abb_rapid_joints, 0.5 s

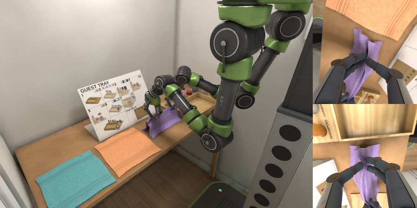R joints -40 10 107 -25 -85 -144, 476 55 94, 0 1 -100, -100 0 0, 3, tips 0 -10 142, 12 9 145, -12 11 145. L joints -5 -4 124 -12 -81 -163, 476 212 94, 0 0 -100, 97 26 0, 1, tips 0 10 141, 12 -7 145, -12 -11 145. Torso joints 638. Base. Camera -174 798 677, 63 -59 -50, -69 -72 -2
T_ROB_R: MoveAbsJ [-40.3,9.9,106.9,-24.6,-84.5,-144.2], vmax, fine, tool0;
T_ROB_R: g_MoveTo 3.2;
T_ROB_R: Set_thumb [0.0,-10.5,141.9];
T_ROB_R: Set_index [11.5,9.1,145.3];
T_ROB_R: Set_middle [-11.5,10.6,144.8];
T_ROB_L: MoveAbsJ [-4.7,-4.3,123.7,-12.5,-81.0,-162.7], vmax, fine, tool0;
T_ROB_L: g_MoveTo 1.3;
T_ROB_L: Set_thumb [0.0,9.5,141.4];
T_ROB_L: Set_index [11.5,-6.7,145.0];
T_ROB_L: Set_middle [-11.5,-11.2,144.8];
Set_torso [637.9];
Set_base [0.0,0.0,0.0];

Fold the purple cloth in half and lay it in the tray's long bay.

T_ROB_R: MoveAbsJ [-38.3,14.4,106.3,-23.5,-87.3,-147.5], vmax, fine, tool0;
T_ROB_R: g_MoveTo 0.0;
T_ROB_R: Set_thumb [0.0,6.8,133.5];
T_ROB_R: Set_index [11.5,-7.4,137.7];
T_ROB_R: Set_middle [-11.5,-5.1,137.7];
T_ROB_L: MoveAbsJ [-4.4,1.2,123.2,-12.2,-85.7,-164.0], vmax, fine, tool0;
T_ROB_L: g_MoveTo 0.0;
T_ROB_L: Set_thumb [0.0,-5.7,133.9];
T_ROB_L: Set_index [11.5,8.7,137.4];
T_ROB_L: Set_middle [-11.5,4.3,138.4];
